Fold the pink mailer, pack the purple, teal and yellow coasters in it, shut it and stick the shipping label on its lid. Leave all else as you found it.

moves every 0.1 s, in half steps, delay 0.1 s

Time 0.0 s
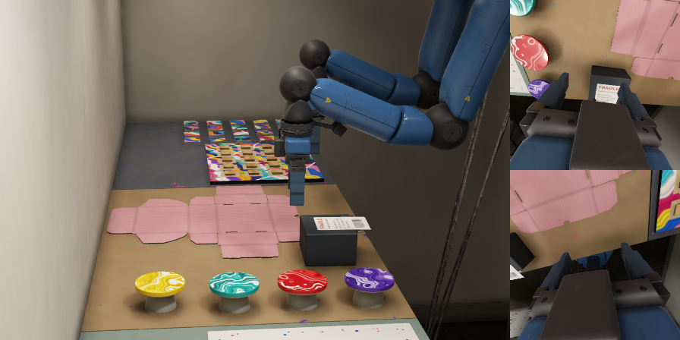C517 R539643749500600500501500600094e613609768 L525642655500600500500500600094e601606662

hold
B502499501
B507497503
B513494506
B520492509
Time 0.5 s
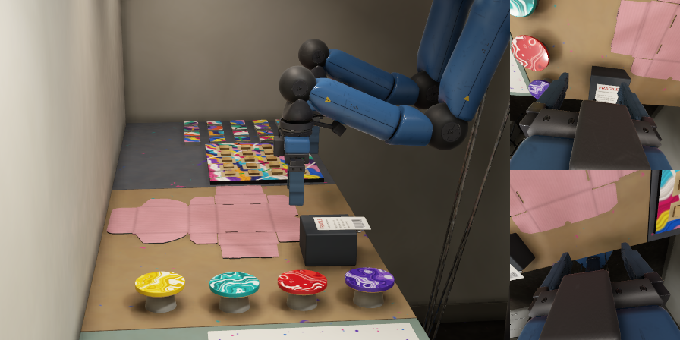C517 R537642749500600500500500600094e610609769 L523642655499600500499500600094e599606663

B525489512
B529488513
B532487514
B533486515
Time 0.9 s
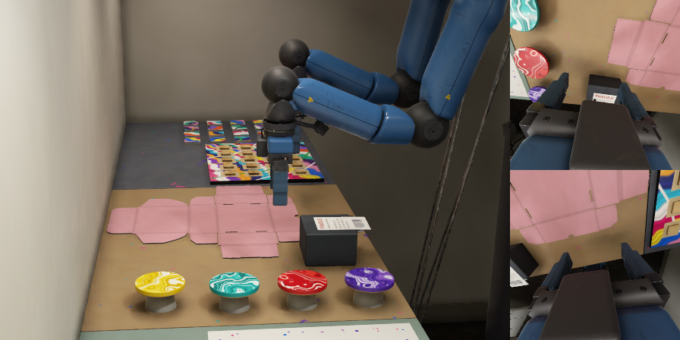C517 R522643750500600500496500600094e595609773 L512642655500600500496500600094e589606666

B532486516
B531487515
B528488513
B524490511
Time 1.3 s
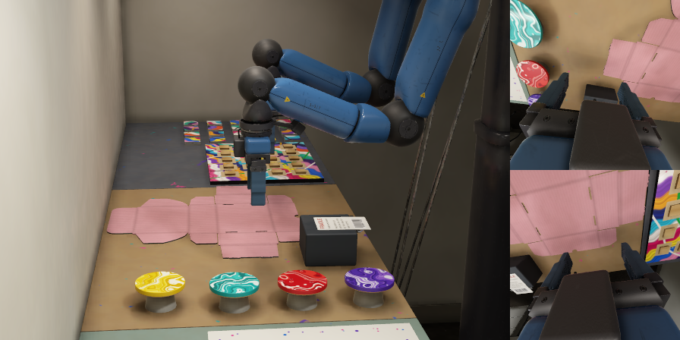C517 R506643750500600500491500600094e579609776 L500642655500600500491500600094e577606669

B519492509
B513495506
B506497503
hold
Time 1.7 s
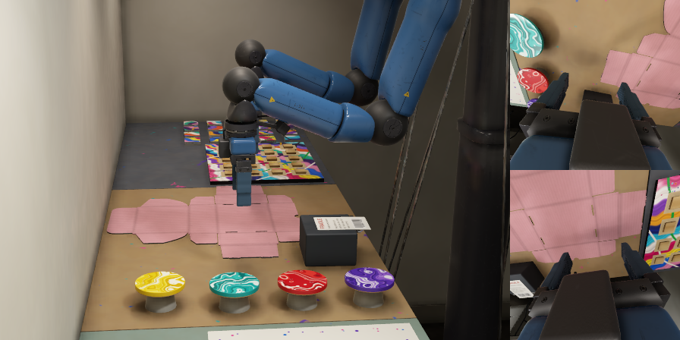C517 R500643750500600500489500599094e572609777 L496643654500600500489500599094e572606670

hold
hold
hold
hold
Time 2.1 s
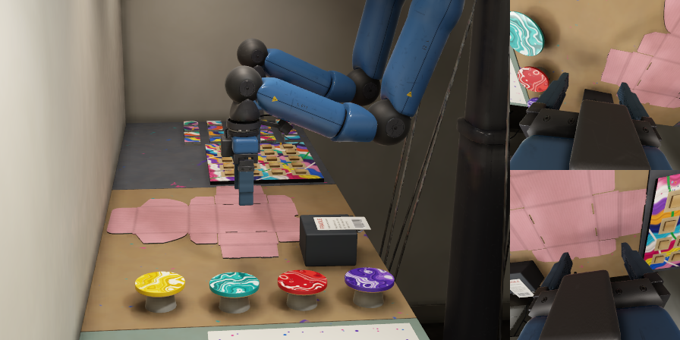C517 R501642750500600500489500599094e572609777 L498642654500600500489500599094e572606670

R492504503500500500460 L494504504500500500460
R477516514500500500460 L486516518500500500460
R459532526500502500460 L472532536500502500460
R435550542 L455552555
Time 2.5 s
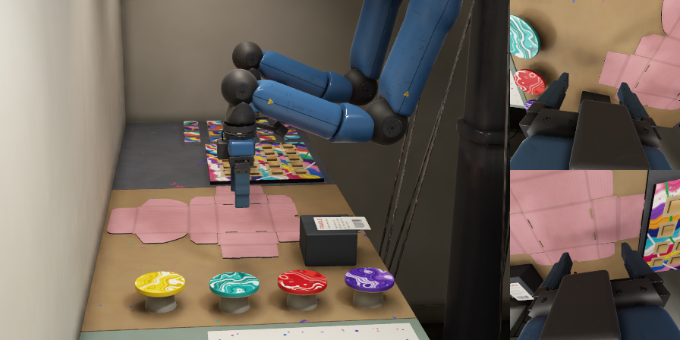C517 R496646753500600500490500599092e569609777 L494646658500600500490500599085e570606671

R417564554500502500460 L443566569500502500460
R409570557500502500460 L438572576500504500460
R411572556499502502460 L441574573500504500460
R429580546501502503460 L454580559499502502460
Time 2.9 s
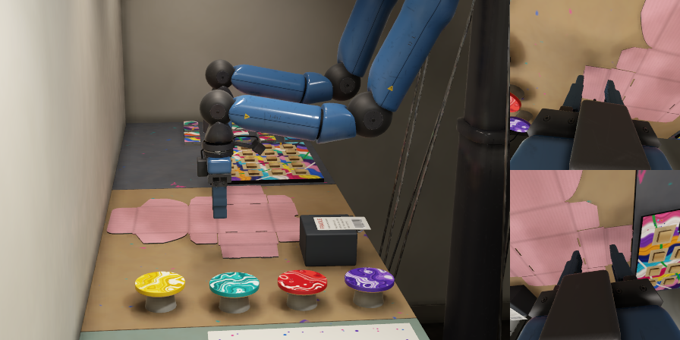C517 R475664766501600499492501600033e556605778 L480664676501600500492501600020e561602676

R450584531501502503460 L468584541501502503500
R474574515501502503500 L484572522
R492558503 L497556507
R500538500 L500536500
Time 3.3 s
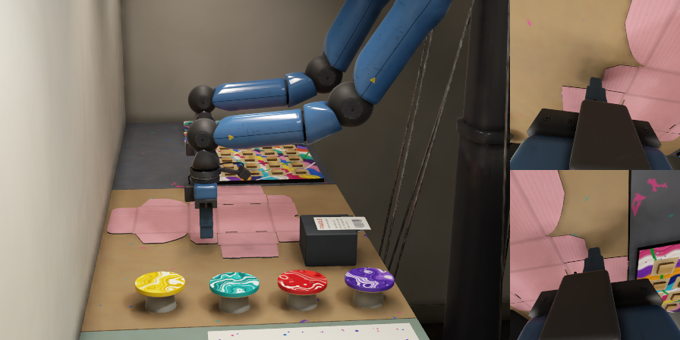C517 R470679769500600500493500600000e547601779 L477679680500600500493500600000e554598678

R502520501 L501522498
R500512500 L500512500
R498508499 L500508500
R500504500
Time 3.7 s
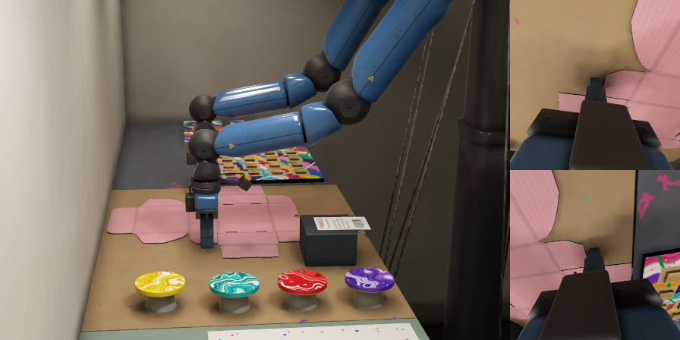C517 R470681769500600500493500600000e546600778 L477681680500600500493500600000e552597678

hold
hold
R499502491 L499504508
R500502485 L498502514
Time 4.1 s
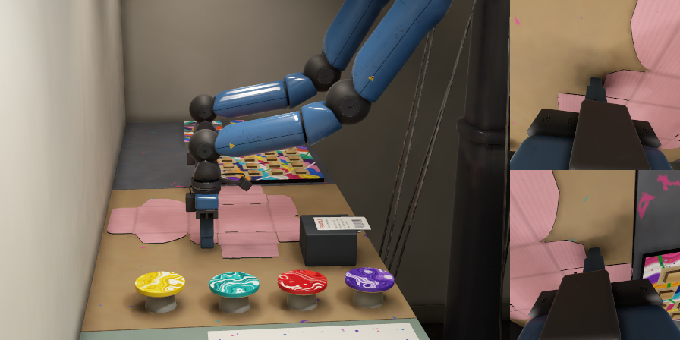C517 R470681768500600500492500600000e546600778 L477681680500600500493500600000e552597678

R499502487 L497502516
R499500491 L498500510
R500494494 L498496506
R500488496 L500488506
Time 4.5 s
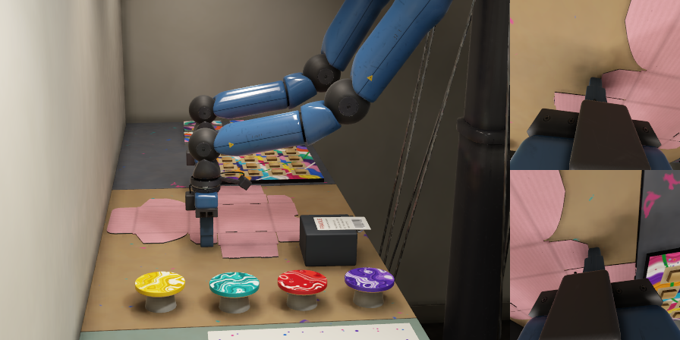C517 R470680767500600501493499600000e547600778 L476681682500600499493501600000e552597679

R500480494 L500480506
R501474492 L501474507
R502472490 L501472509
R503472488 L500472511
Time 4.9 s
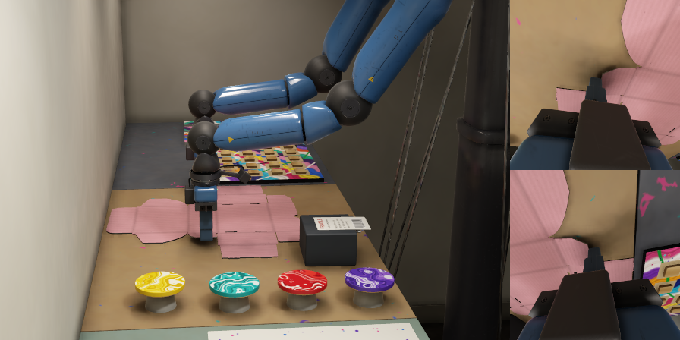C517 R470676766500600501493499600000e548601778 L476676683500600499493500600000e554598679

R501476487 L499474513
R501480487 L501478513
R500484489 L500484511
hold
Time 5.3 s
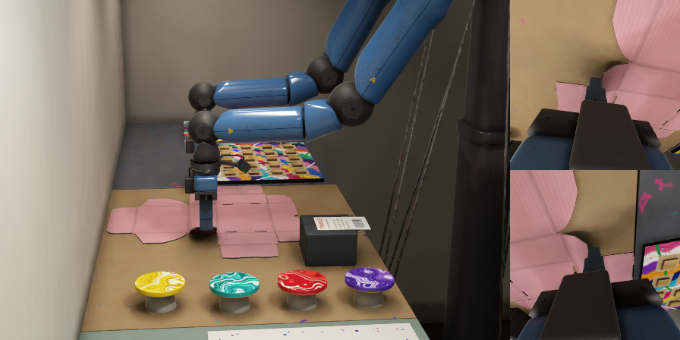C517 R470671764500600501493499600000e549601777 L476671685500600500493500600000e555599680

R501504509 L499504491
R500516522 L500514478
R499528523 L501526477
R498534514 L503536484
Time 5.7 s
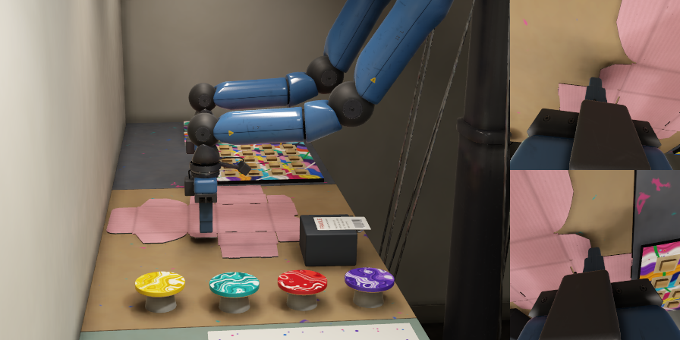C517 R470675768500600500493500600000e548601778 L476675681500600500493500600000e554598678

R500532506 L502534494
R502524501 L502524501
R501512498 L500512500
L500504500
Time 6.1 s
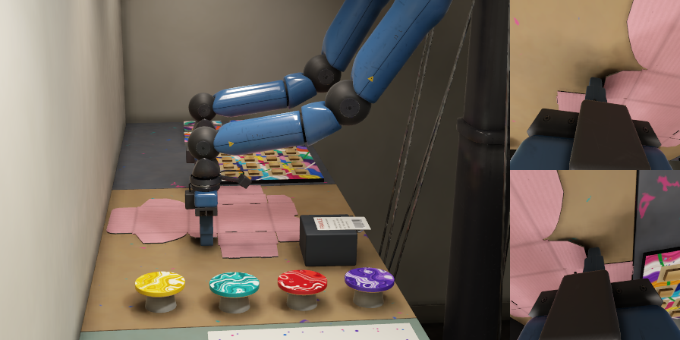C517 R470680768500600500493500600000e547601778 L476680681500600500493500600000e553597678

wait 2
L500498500
hold
R501502498 L500500504
R500504496 L499502508
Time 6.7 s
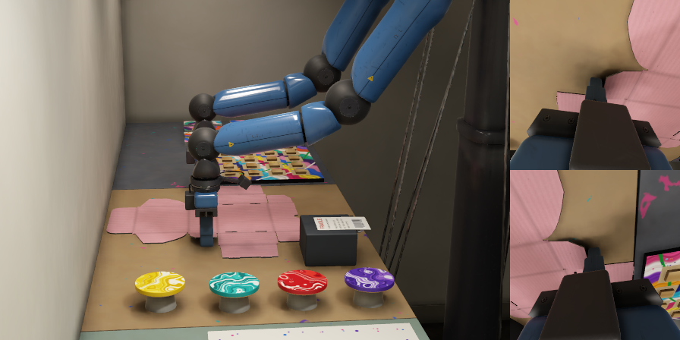C517 R470680768500600500493500600000e547601778 L476680681500600500493500600000e553597678

R499496493 L498496510
R501484492 L499484508
R502474490 L500474511
R502470486498500499500 L500470515
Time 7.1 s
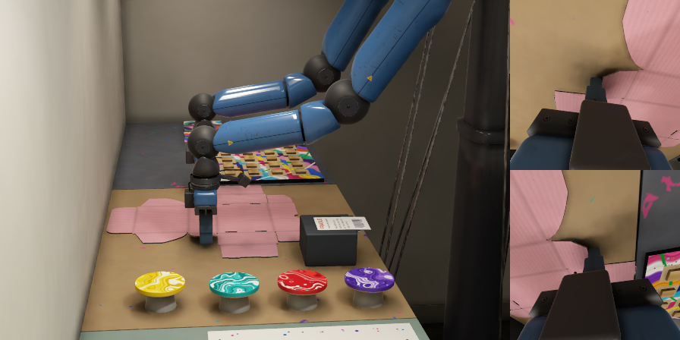C517 R470678767500600500493500600000e547601777 L476678683500600500493500600000e553598679

R502468479492500499500 L500468522509500499500
R504470471479500498500 L498470530522500500500
R504476460470500498500 L499476539530500502500
R503482451467500497500 L497482549532500502500
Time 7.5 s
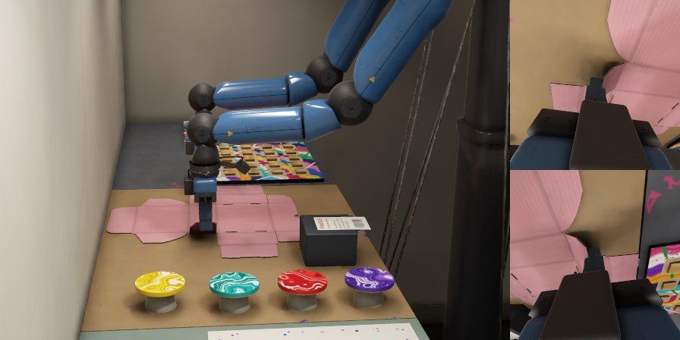C517 R470672761501599490493510599000e549601778 L476671688499599510493490599000e555599678

R504490450468500498500 L496490550532500502500
R503500451472500499500 L495500548530500502500
R504508454479500498500 L496508546521500502500
R503514458 L497514542508500501500
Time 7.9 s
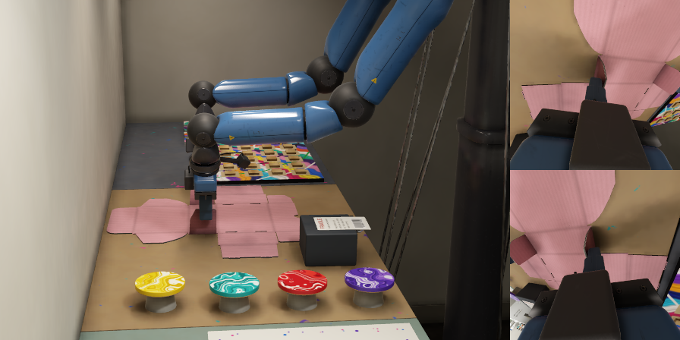C517 R471671749502594467493533594000e548601778 L475671700497594533493467594000e554598678

R502520464 L499520539
R502524468 L499524532
R502526475 L499526523
R502524479 L499524519
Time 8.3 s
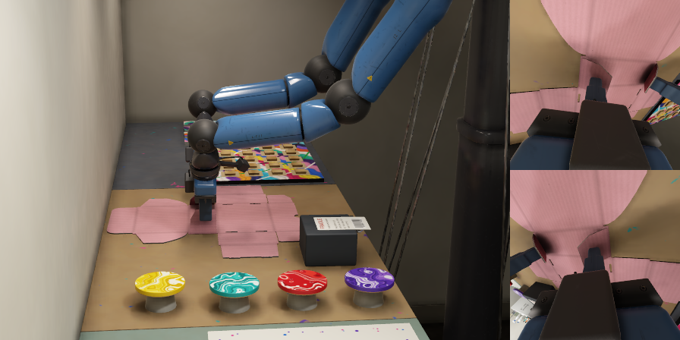C517 R472675743503594466493534594000e546600776 L474675707498594534493466594000e552597681

R502518486 L497518516
R500512489 L499512513
R501506492 L501506507
L501502503
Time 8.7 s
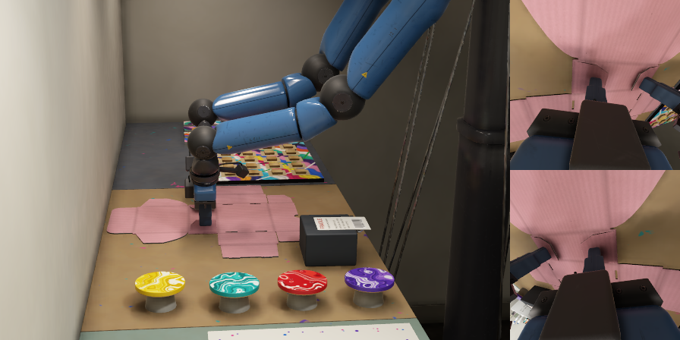C517 R472679740503594466493534594000e545599775 L474678710497594534493466594000e550595682

hold
hold
R499490502 L500490500
R500470506 L500470494
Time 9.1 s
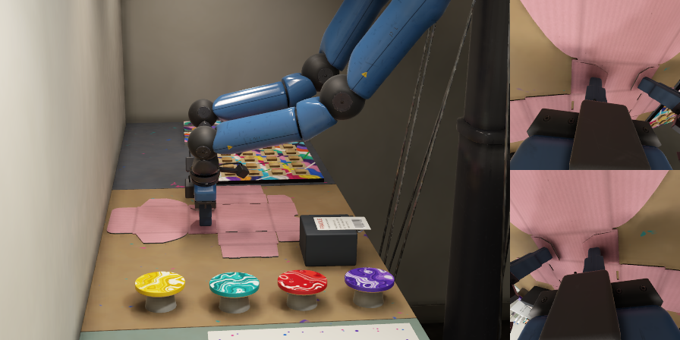C517 R472677740503594466493534594000e546600775 L474677710497594534493466594000e550596682

R502448510 L507444490499510502500
R507436509 L518422488493530506500
R514436504498500499500 L539426495490548509500
R519444497 L569454507487556510500
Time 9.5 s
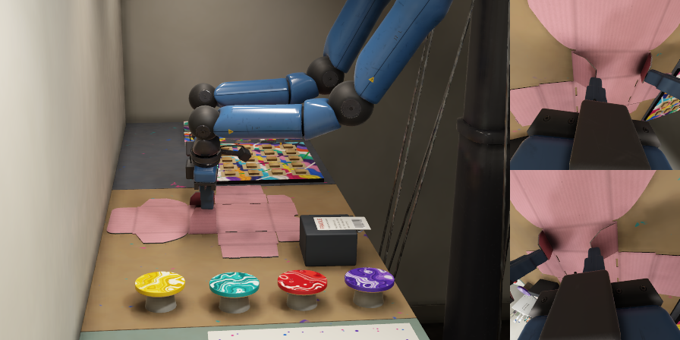C517 R473665741503594466493534594000e550602776 L478663708500595530514470594000e557600681

R524468484496498494500 L591480517487562510500
R534498465493494491500 L597494522486566512500
R541520450492494488500 L597504522486568512500
R542528446490494487500 L595512523485568511500
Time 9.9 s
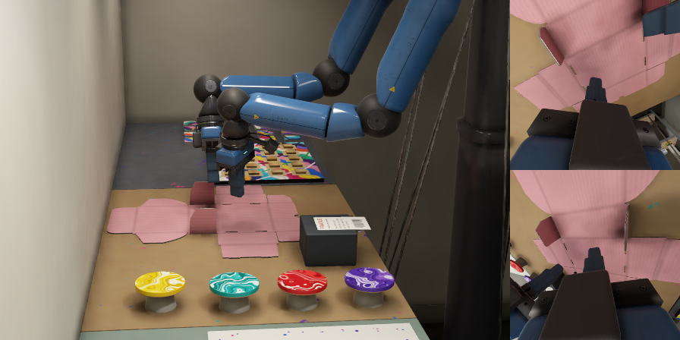C517 R480663734509592462493539592000e552603775 L498661712503598519559483579000e574607683

R538532446488494486500 L592518524485566511500
R535536448487492484500 L591522525486566512500
R530536454487492484500 L589524527486564512500
R521534470488494486500 L587526526487560510500
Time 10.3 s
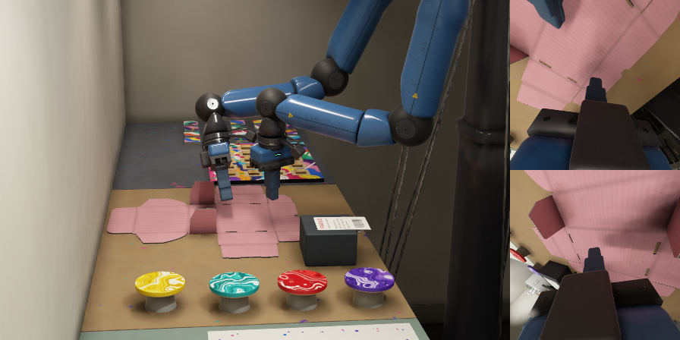C517 R489672722524586454493549587000e550601772 L521666719499600505593499536000e591611681

R512530481491496490500 L581532525488554508500
R507528488493496491500 L571538523491544507500
R507530494 L552542515496530505500
R506532502 L526544506499512502500
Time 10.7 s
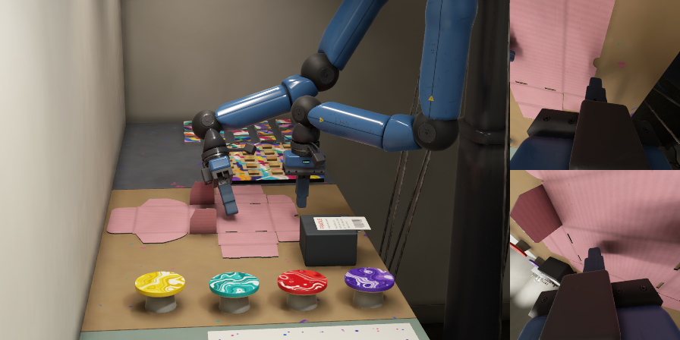C517 R490678720529582451494553585000e543598770 L534674723495600500600505508000e601611676

R505526504500500500500 L507534503500502500500
R503520503
R503518503 L497502501
hold
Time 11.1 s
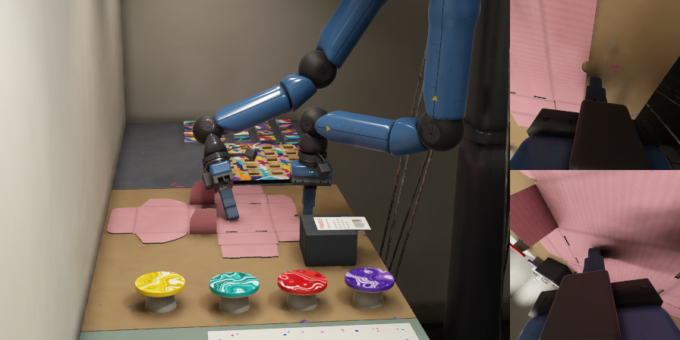C517 R491679720529582450493554584000e542597770 L535678723495600499600505507000e602611676

hold
hold
hold
L494500500
hold
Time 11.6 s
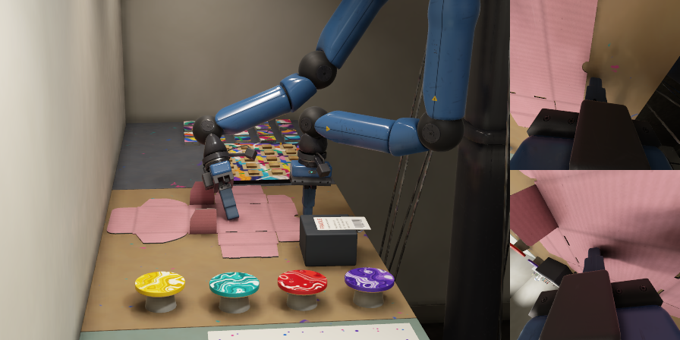C517 R491679720529582450493554584000e542597770 L535678723495600500600505507000e602611676

hold
hold
L496510500501500492500
L493518501502500486500
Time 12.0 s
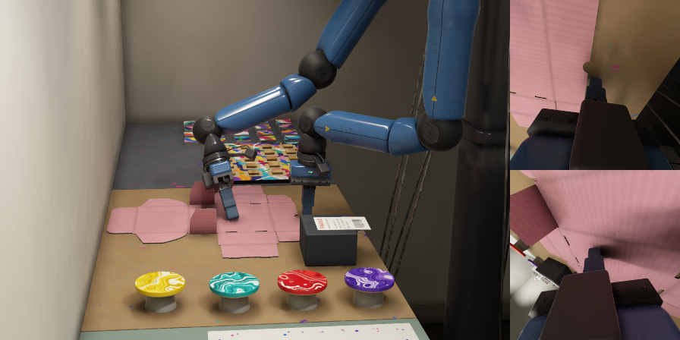C517 R491679720529582450493554584000e542597770 L535679723497600500600503507000e601611677

L491516501500500489500
L492510499
L487504499
L484502497
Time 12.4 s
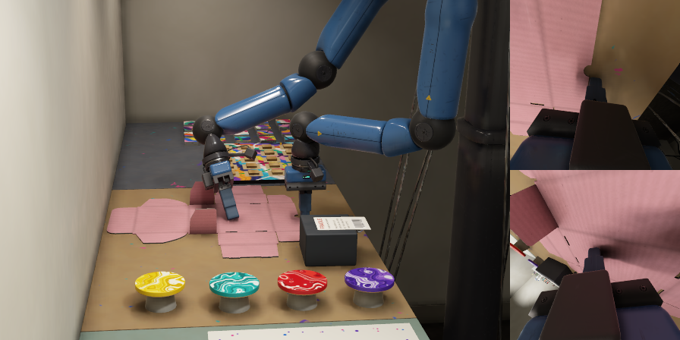C517 R491679720529582450493554584000e542597770 L533681723501600500600499507000e598611679

L484502497
R503518503503500497500 L481500499
L479496498
L481488499
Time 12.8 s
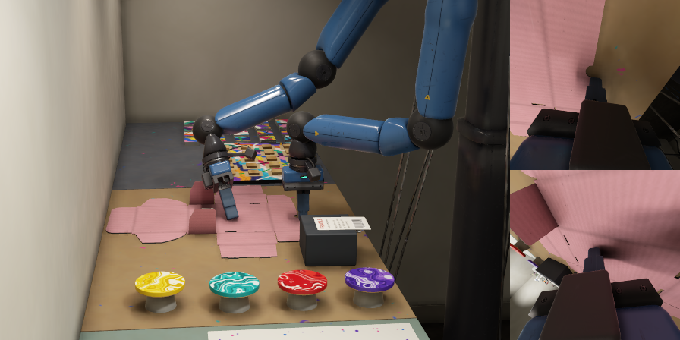C517 R490679720529582450493554584000e542597770 L532681723503600500600497507000e596611680

L482476501
R510518502 L482470501
L480466500
L478462501
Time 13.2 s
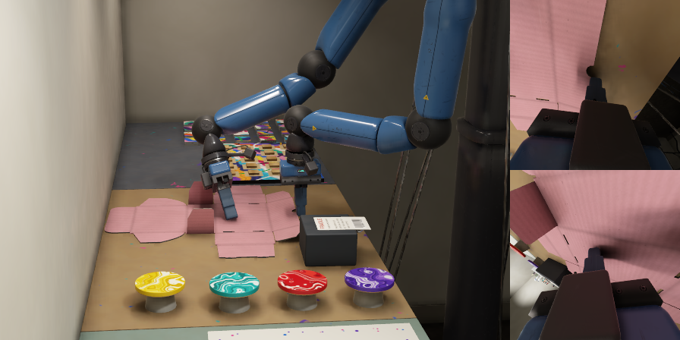C517 R490679720528582450493554584000e542597770 L531675723503600500600497507000e596611680

L476464501
L476470501
L480480500
L489488500
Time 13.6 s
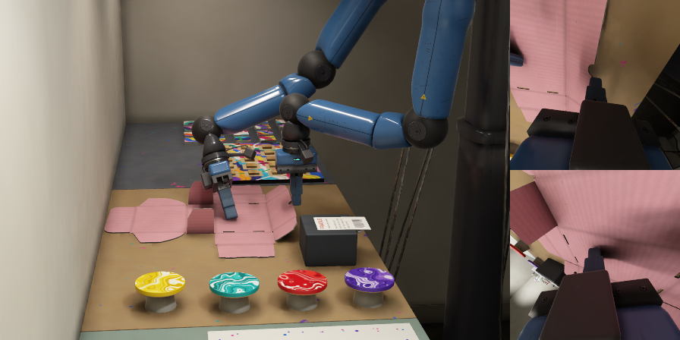C517 R490679720529582450493554584000e542597770 L527669723502600500600498507000e594611681

L514504502
L534520501
L534536501
L521544502
